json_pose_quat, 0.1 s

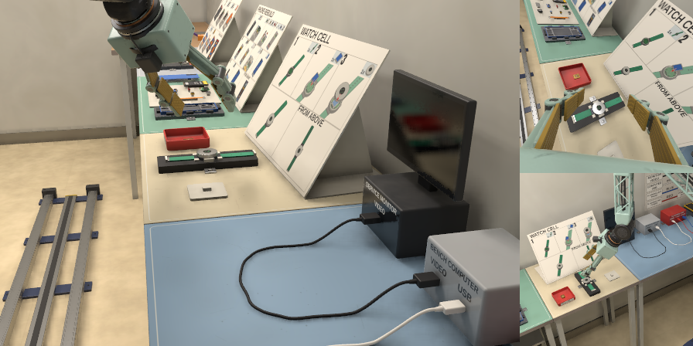R 533 539 139, 46 47 -75, 83 -54 17, 110. Base. Camera 419 -565 414, 19 91 -36, 98 -21 0
{"arm": {"position": [0.533, 0.539, 0.139], "rotation": [0.095, -0.807, -0.472, -0.341], "gripper": 0.110}, "base": [0.000, 0.000, 0.000]}

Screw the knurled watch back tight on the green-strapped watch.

{"arm": {"position": [0.529, 0.535, 0.158], "rotation": [0.108, -0.783, -0.460, -0.404]}}
